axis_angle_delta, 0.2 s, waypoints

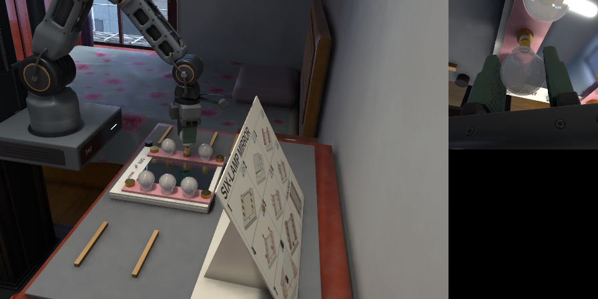R 458 3 104, -1 0 -100, 51 -86 0, 40. Base. Camera 716 -966 599, -13 87 -47, 98 18 6

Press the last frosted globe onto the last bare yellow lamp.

position: 0.1 -0.2 0.0; rotation: -0.86 -0.50 0.09 0.1; gripper: 3.1
base: 0.0 0.0 0.0
